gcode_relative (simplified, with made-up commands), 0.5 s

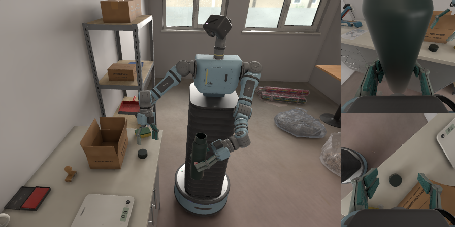R 437 -382 1029, 34 6 -94, 72 -66 22, 96. L 572 -130 1034, 28 -88 -38, -95 -31 0, 63. Camera 1231 -205 1695, -85 -6 -53, -7 100 0

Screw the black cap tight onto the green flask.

T1 G91 G1 X-12.8 Y-31.5 Z-38.5 A-2.8 B4.4 C3.3 S95.5
T2 G91 G1 X0.0 Y0.0 Z0.0 A0.0 B0.0 C0.0 S40.7
